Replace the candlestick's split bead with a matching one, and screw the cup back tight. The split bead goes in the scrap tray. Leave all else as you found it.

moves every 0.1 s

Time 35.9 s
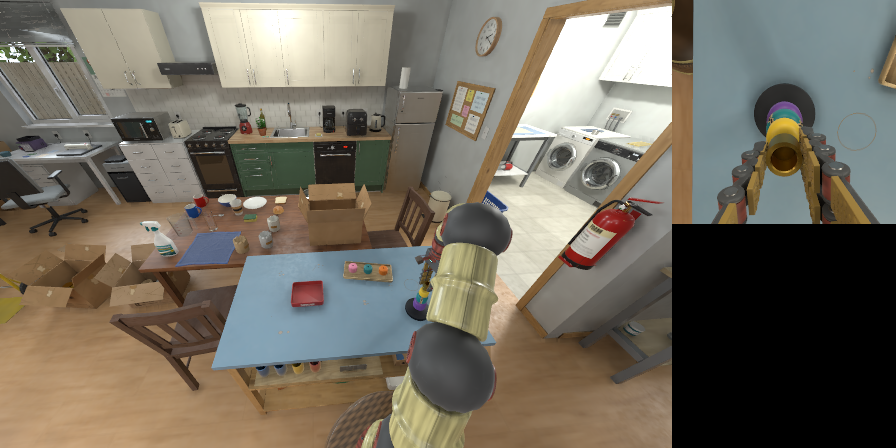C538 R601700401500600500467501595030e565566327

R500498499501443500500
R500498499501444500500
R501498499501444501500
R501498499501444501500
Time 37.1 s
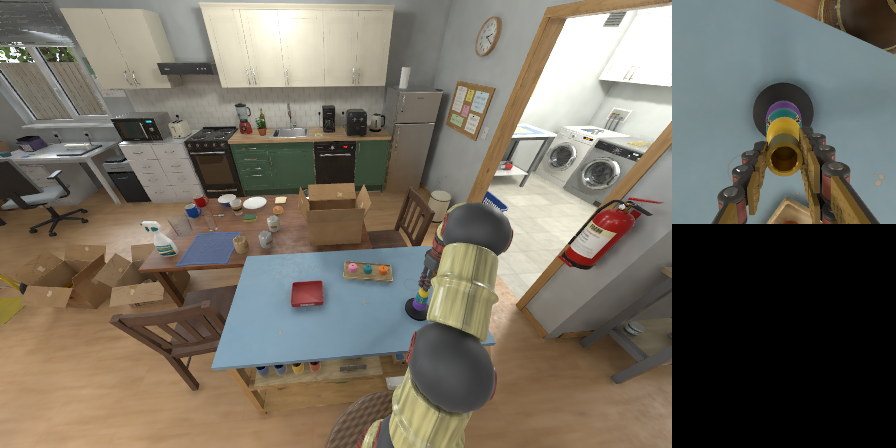C538 R601699402499600500413499451030e565566326

R500491498
R501485499
R507483505
R515487511
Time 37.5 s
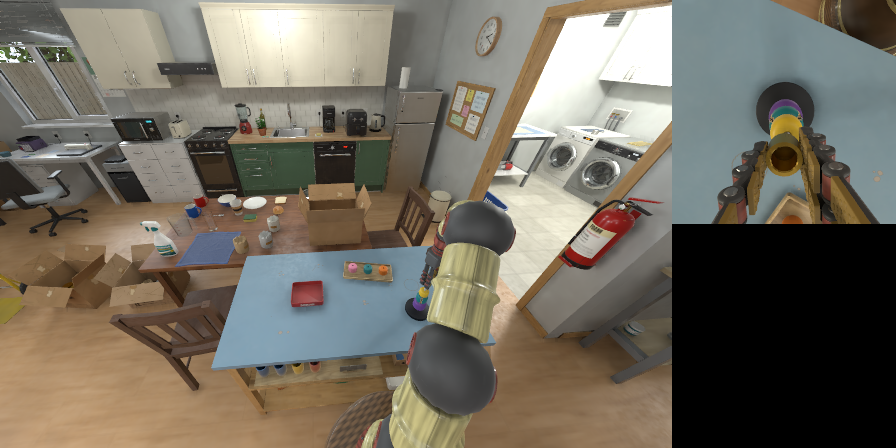C538 R603695403500600500413500451030e565565325

R525500519
R531514524
R531526524
R529531522
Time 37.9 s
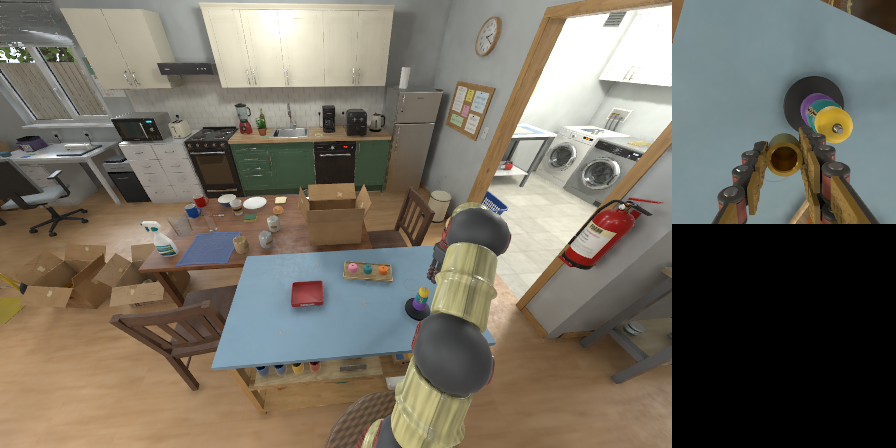C538 R614700412499600499413498451030e572575334

R524536518
R520539515
R516542512
R513545509
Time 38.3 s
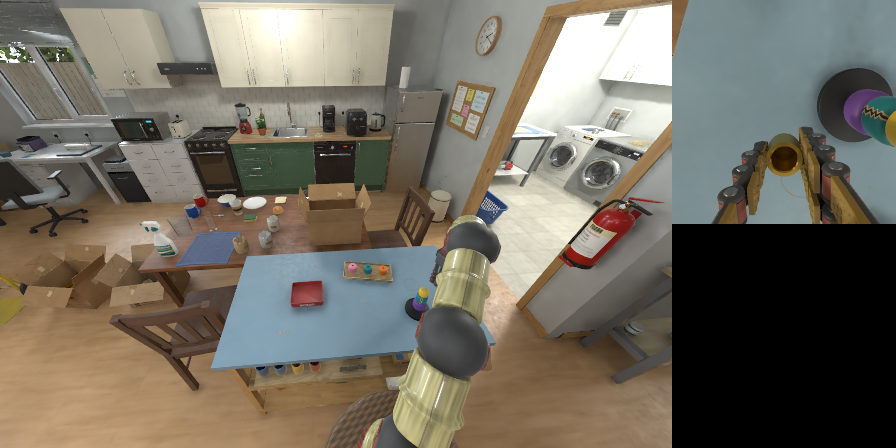C538 R624718420499600499413499451030e580592343

R508546506
R505544503
R502533500
R500522498
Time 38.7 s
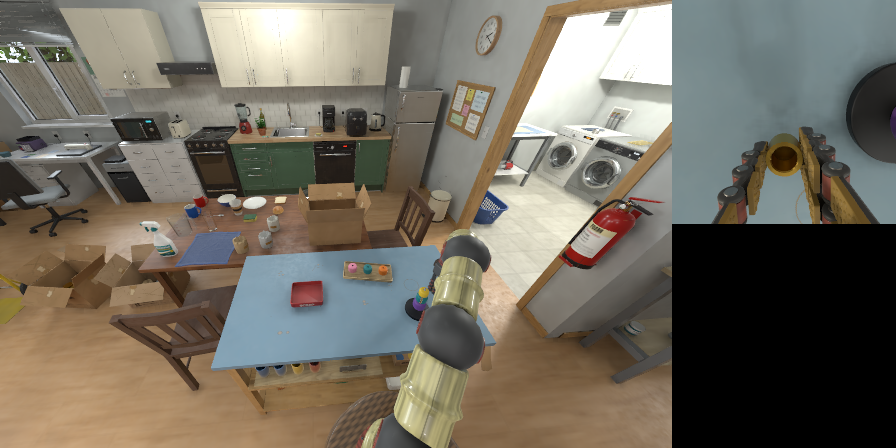C538 R626737422499600499413499451030e583605348

R499512498
R499507498501500499518
R500502499
R499499499500500500500
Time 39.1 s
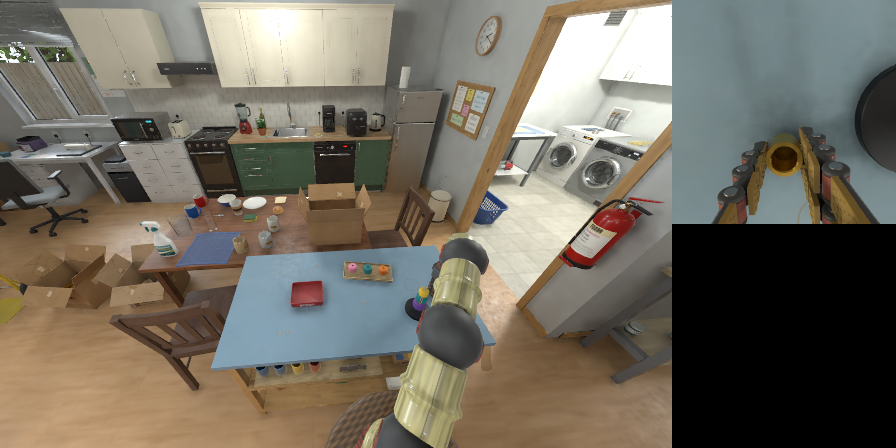C538 R627742422500600500413500451030e584608349

hold
hold
hold
hold
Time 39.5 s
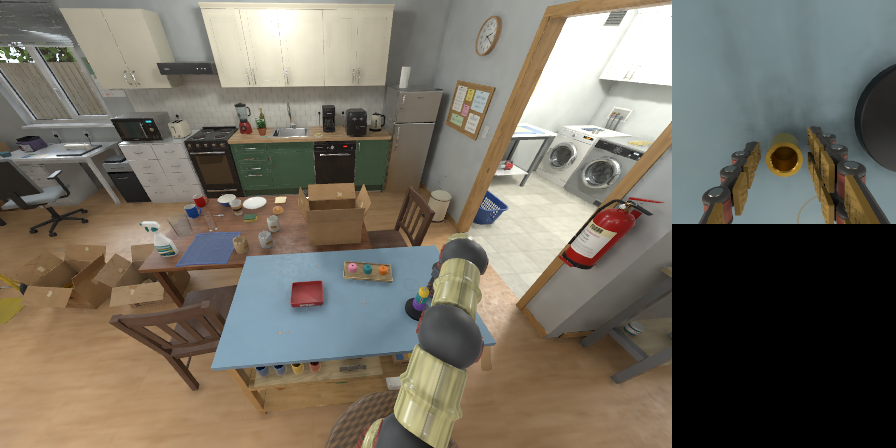C538 R626742422500600500413500451048e584608349

R500498498
hold
hold
hold
R499484499
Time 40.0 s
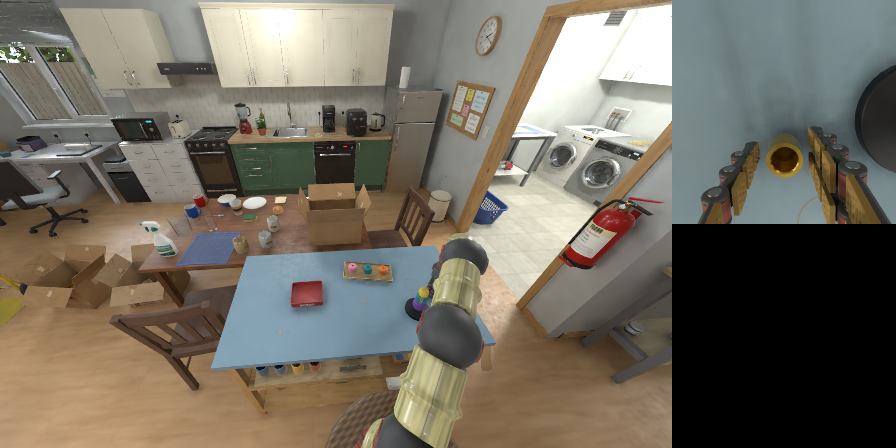C538 R626742422500600500413500451048e584608349

R499469498500500500510
R496454495
R490449490
R485446487
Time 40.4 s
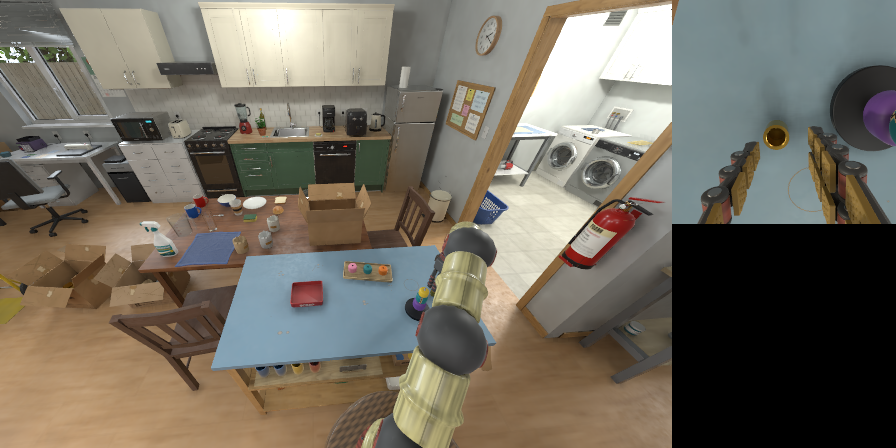C538 R624722420500600500413500451048e580595344

R480449483
R476453480
R471458476
R466466471
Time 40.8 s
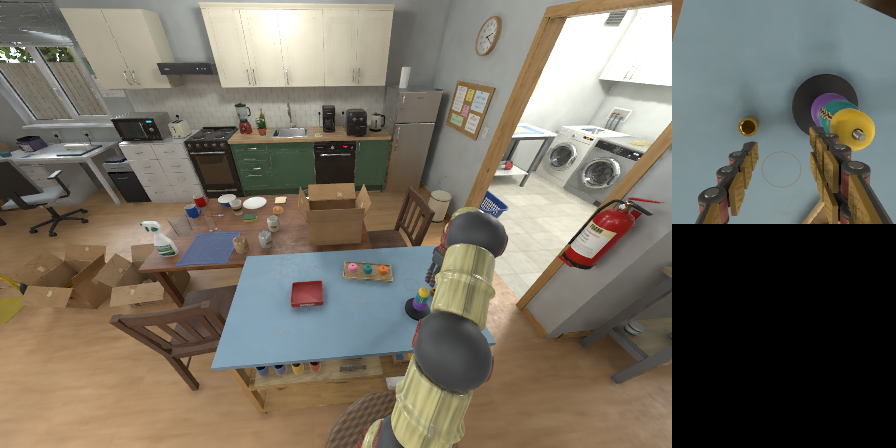C538 R613703411501600501413501451054e572577335

R464475469
R468486472
R476494479
R487499488
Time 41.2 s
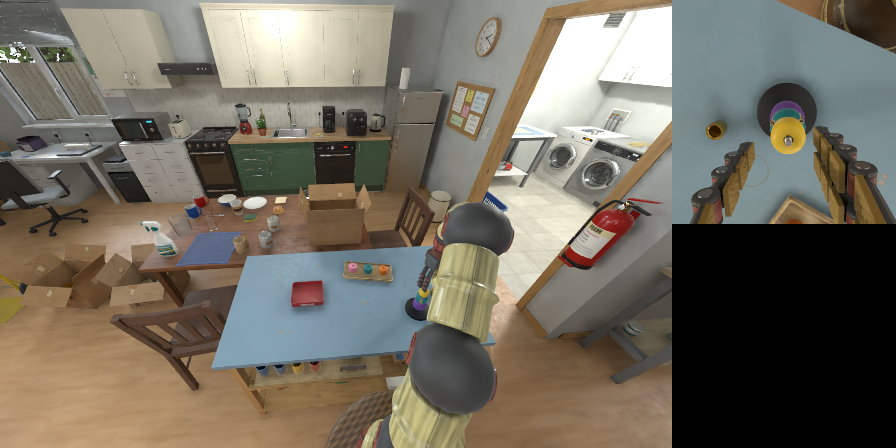C538 R602698402501600501413501451058e565566326

hold
hold
hold
hold
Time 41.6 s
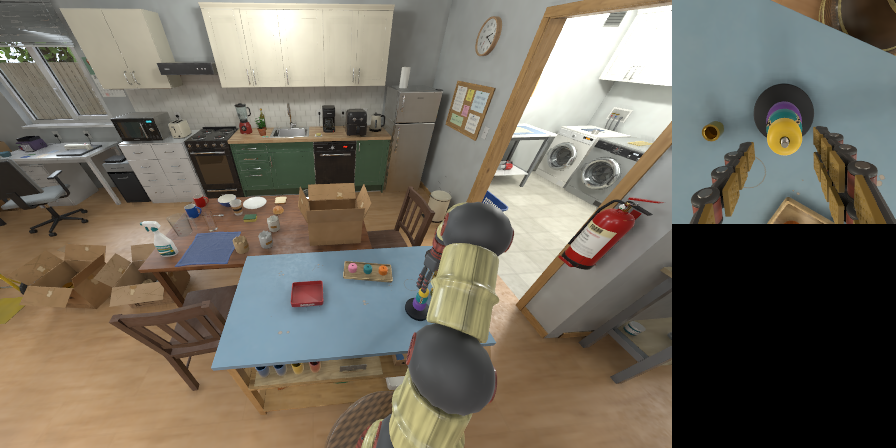C538 R601699401500600500413500451058e564566325

hold
R498497498
hold
hold
hold
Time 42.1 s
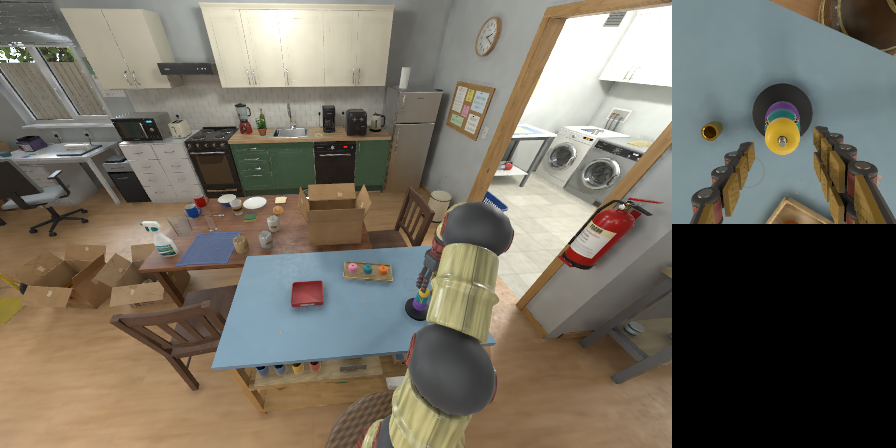C538 R601699401500600500413500451058e564565325

R500514499500500500497
R500529499500500500497
R499533499500500500497
R500525499
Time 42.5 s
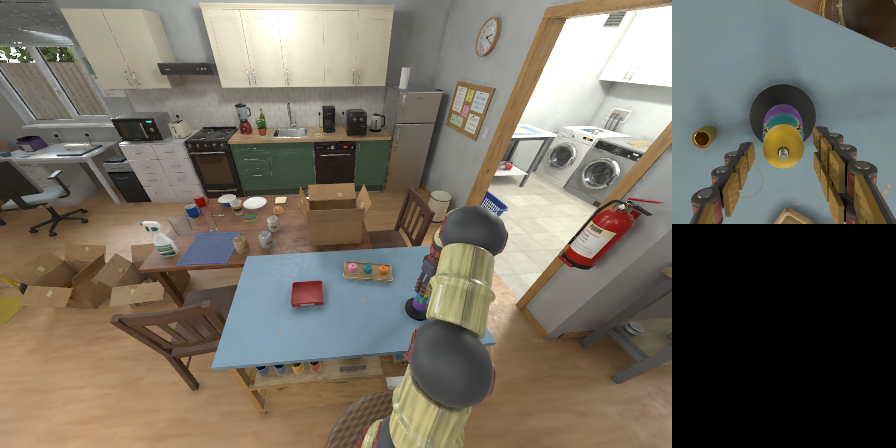C538 R601707401500600499413499451058e566570330

R499512498
hold
hold
R500498498501500500479
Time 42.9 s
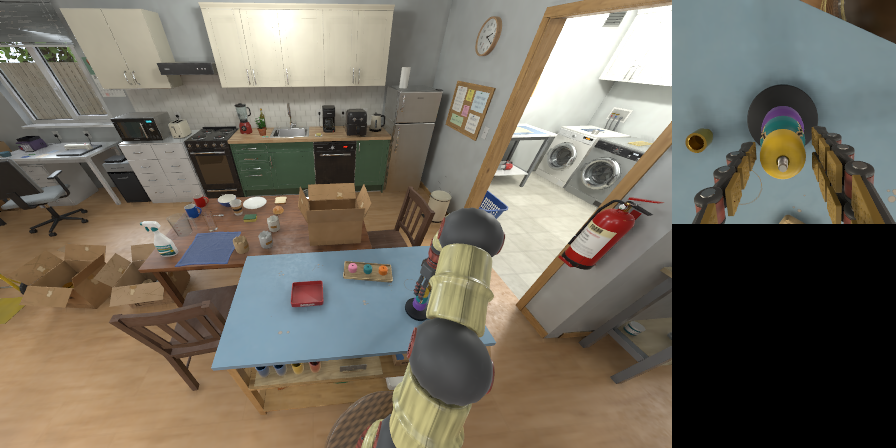C538 R601712401500600500413500451055e566572330

hold
hold
hold
hold
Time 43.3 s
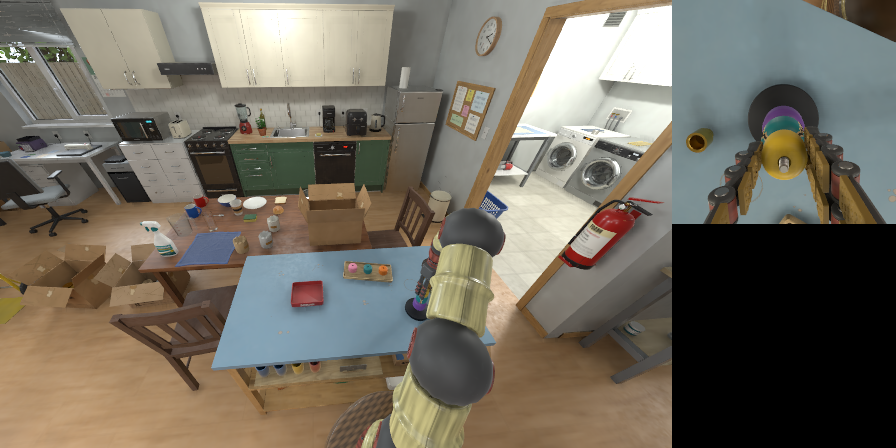C538 R601712401500600500413500451040e566572330

hold
hold
R499498498500500500492
hold
hold
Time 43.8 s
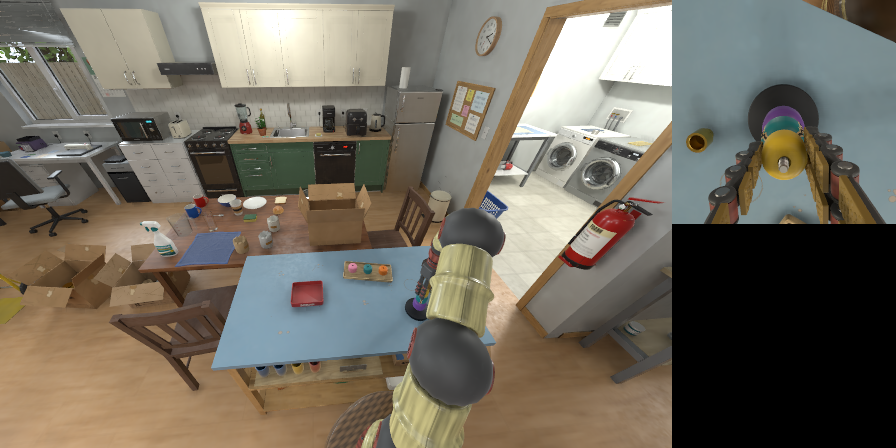C538 R601712401500600500413500451039e566572330

hold
hold
hold
R499486498
R499474498
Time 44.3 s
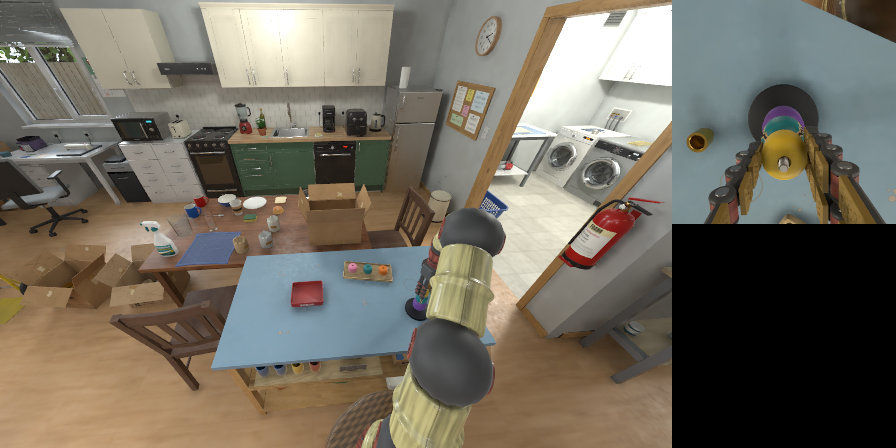C538 R600711401500600500413500451039e566571329

R499463498
R498461498
R490470497
R480484496
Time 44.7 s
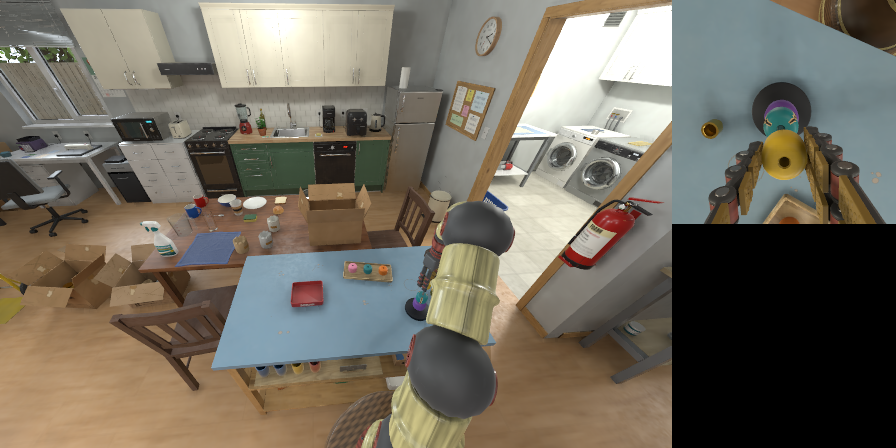C538 R600697401500600501413500451039e562564324

R468501495
R460514494
R460525493
R463531493
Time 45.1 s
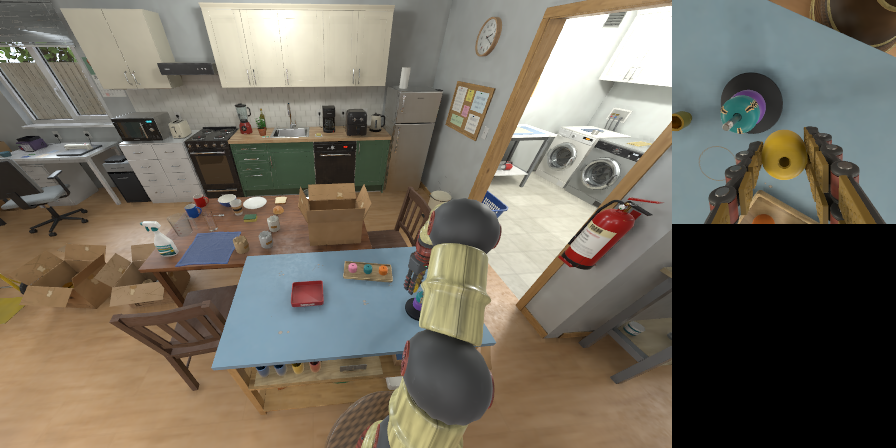C538 R585700399500600500413500451039e556563324

R468536493
R473540494
R478543495
R482545496
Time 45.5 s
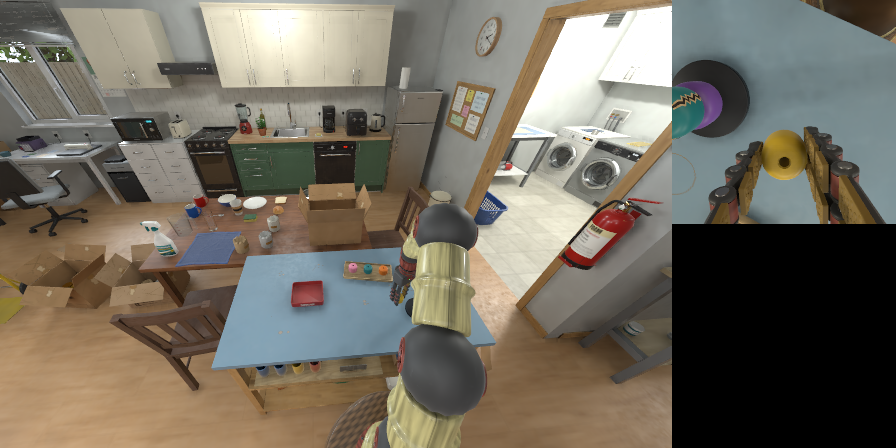C538 R571720397500600500413500451039e553570331

R488545496
R493542497
R497533498
R499522499
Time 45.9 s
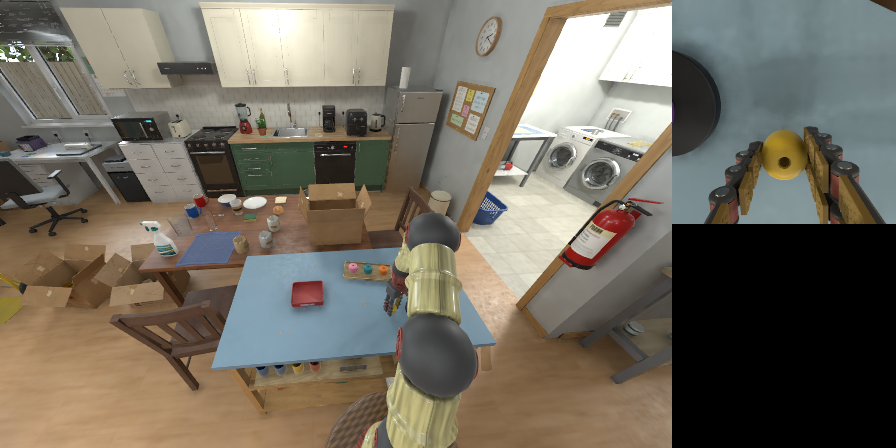C538 R568738396500600500413500451039e553581339

R500513498
R500506498500500500518
R500501499
hold
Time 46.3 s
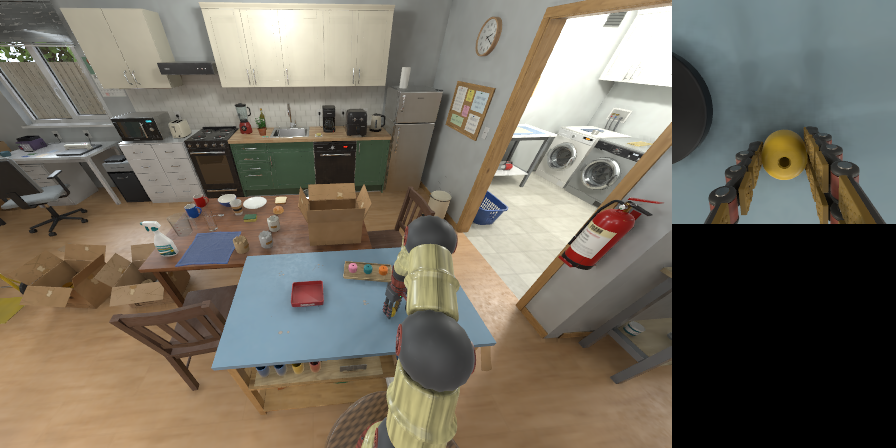C538 R568743396499600500413500451039e554584342

hold
hold
hold
hold
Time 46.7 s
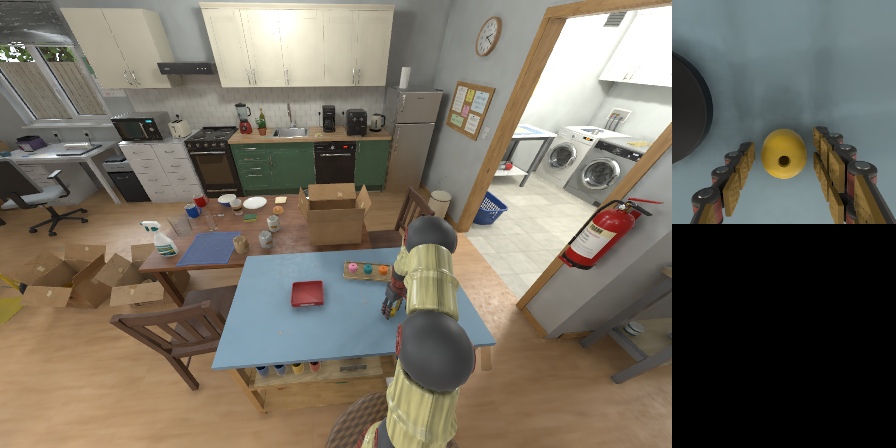C538 R568743396500600500413500451058e554584342

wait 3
R500499499
hold
R500499499
hold
hold
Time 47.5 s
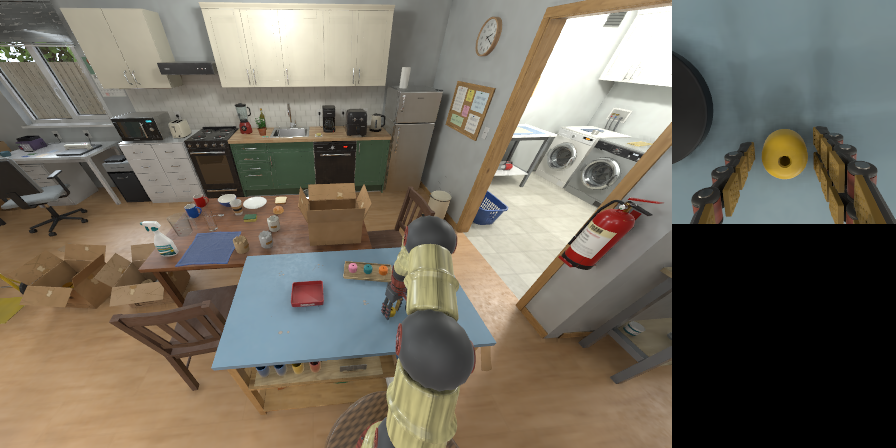C538 R568743396500600500413500451057e554585342

R500484499
R501470499500500500508
R506456500
R512450500
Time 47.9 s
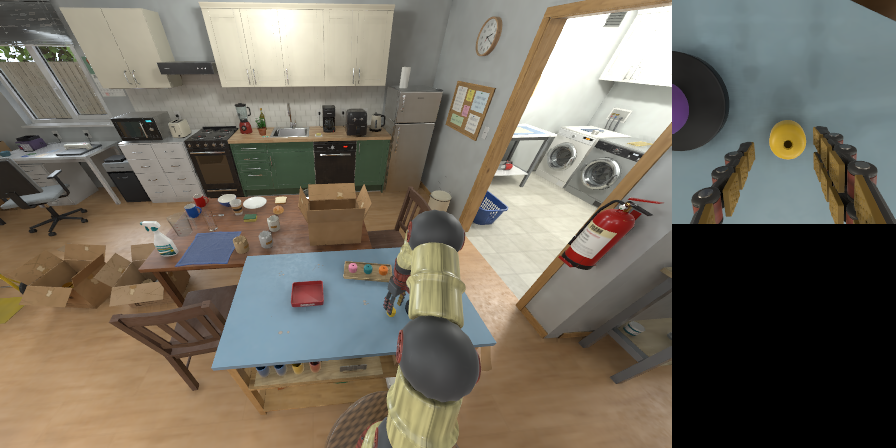C538 R570730397500600500413500451058e554577337

R521448502
R527451503
R532454504
R535457505
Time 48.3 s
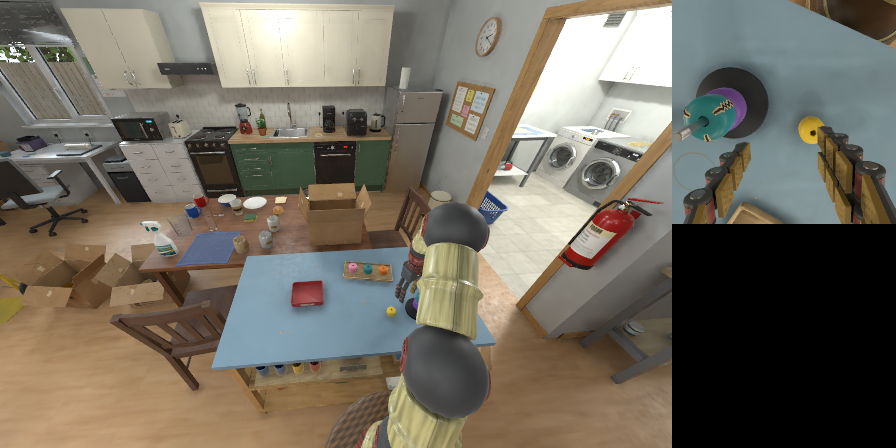C538 R582709399499600500413500451065e556567328

R540461506
R542469505
R537482504
R529493503
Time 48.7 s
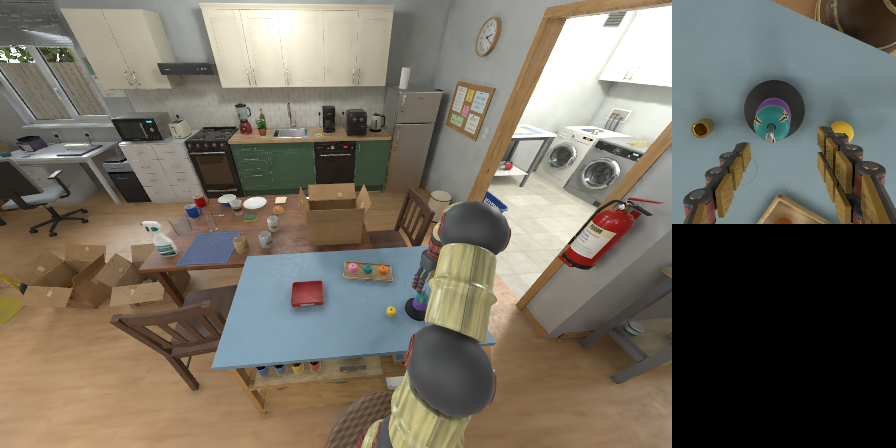C538 R598699401499600500413499451065e562565325

R515498501
R504498500
R499497499501500499500
hold
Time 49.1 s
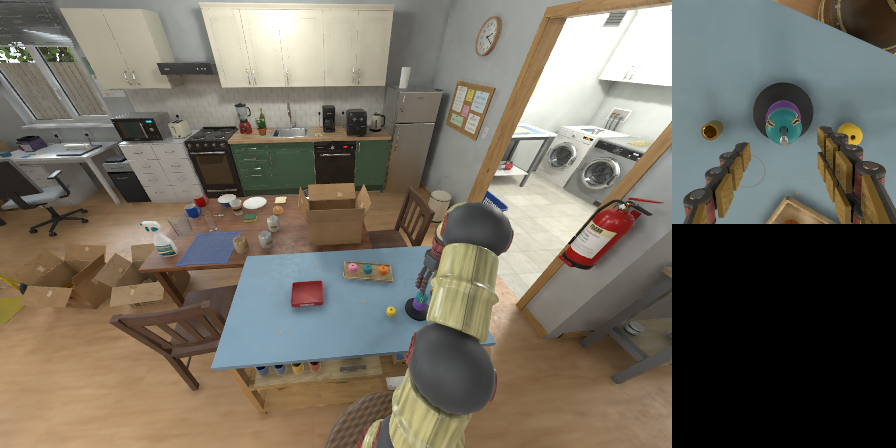C538 R601699401500600500413500451065e564566326

hold
R500514499
R500530499
R500543499
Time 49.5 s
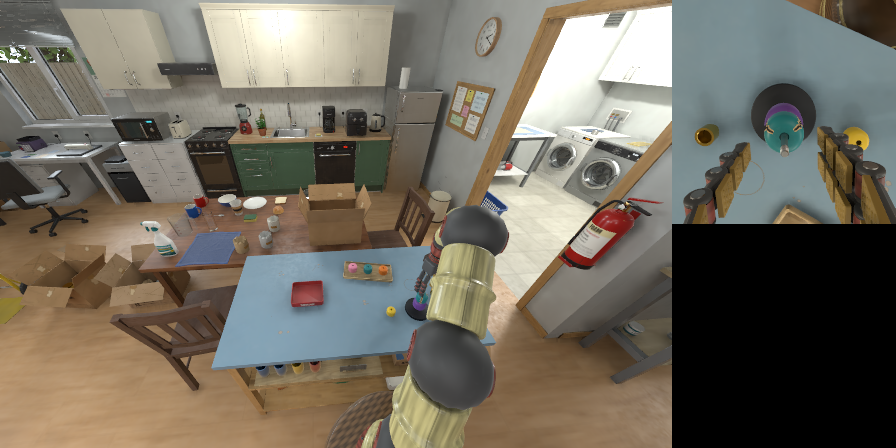C538 R601708402500600500413500451065e566569329

R500544499
R499536498
R500523498
R499510497
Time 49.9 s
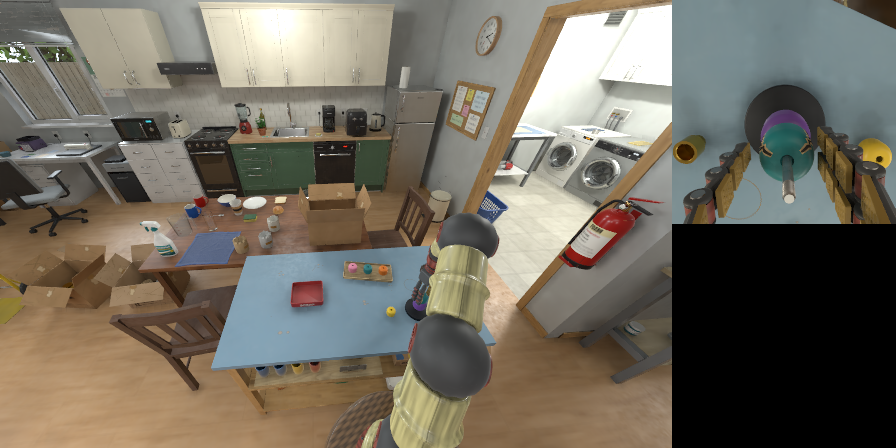C538 R601722401500600500413500451065e568577334

hold
R500497499
R500498499500500500476
hold
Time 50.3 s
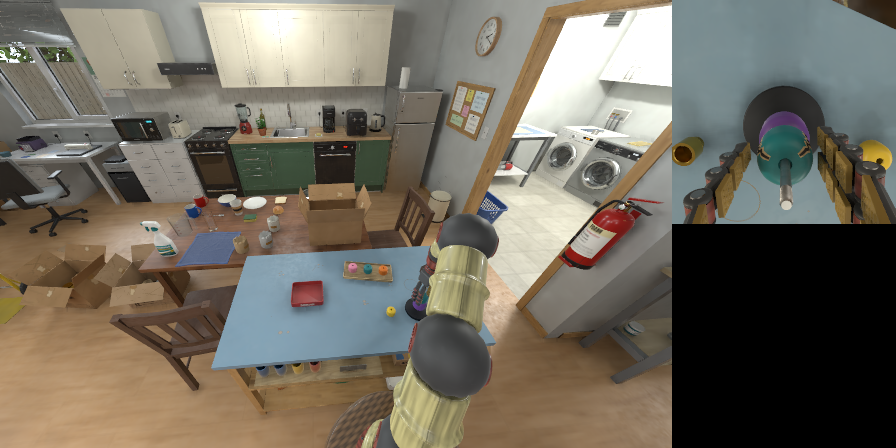C538 R601723401500600500413500451065e569578335

hold
hold
hold
hold
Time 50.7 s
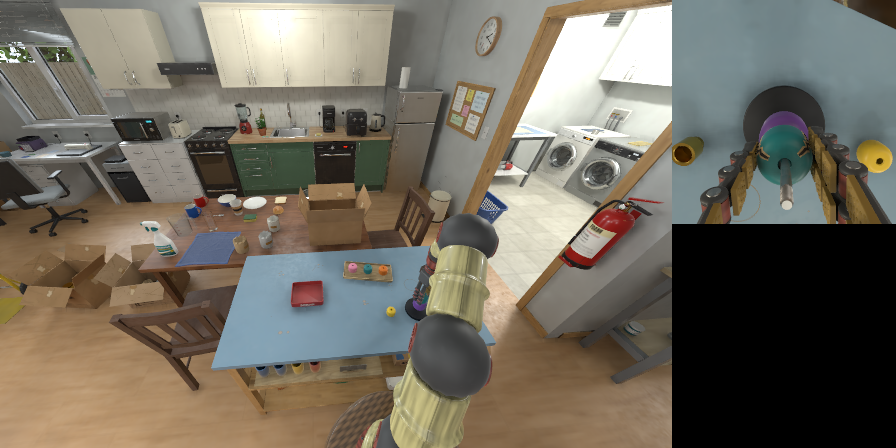C538 R601723401500600500413500451048e569578335

hold
hold
hold
R500498499500500500490
hold
